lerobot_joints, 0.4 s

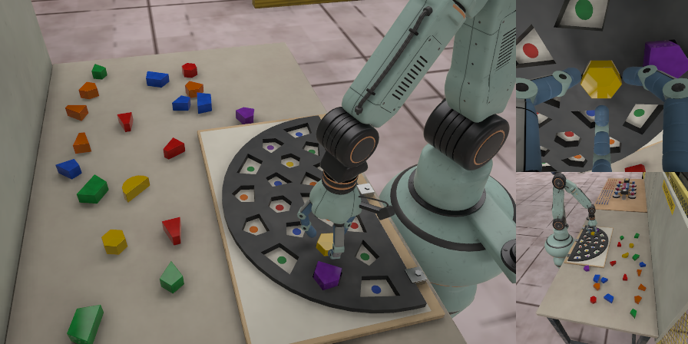R joints -17 3 135 -1 38 -3, 295 93 56, -2 1 -100, 93 36 -2, 51, tips 0 -34 146, 29 17 146, -29 17 146. Torso joints 308. Base. Camera 576 585 742, -19 -70 -69, -97 24 2
{"j1.pos": -16.9, "j2.pos": 2.6, "j3.pos": 135.4, "j4.pos": -1.3, "j5.pos": 37.9, "j6.pos": -3.2, "grip.pos": 36, "thumb_x.pos": 0.0, "thumb_y.pos": -33.7, "thumb_z.pos": 146.1, "index_x.pos": 29.5, "index_y.pos": 16.6, "index_z.pos": 146.4, "middle_x.pos": -28.9, "middle_y.pos": 16.6, "middle_z.pos": 146.3, "t1.pos": 308.3, "forward.pos": 0.0, "left.pos": 0.0, "turn_left.pos": 0.0}

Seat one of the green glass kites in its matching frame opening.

{"j1.pos": -14.6, "j2.pos": 6.7, "j3.pos": 125.6, "j4.pos": -1.0, "j5.pos": 43.5, "j6.pos": -10.1, "grip.pos": 36, "thumb_x.pos": 0.0, "thumb_y.pos": -33.1, "thumb_z.pos": 146.1, "index_x.pos": 29.3, "index_y.pos": 16.5, "index_z.pos": 146.3, "middle_x.pos": -29.0, "middle_y.pos": 16.7, "middle_z.pos": 146.2, "t1.pos": 308.3, "forward.pos": -0.2, "left.pos": -0.1, "turn_left.pos": 0.0}
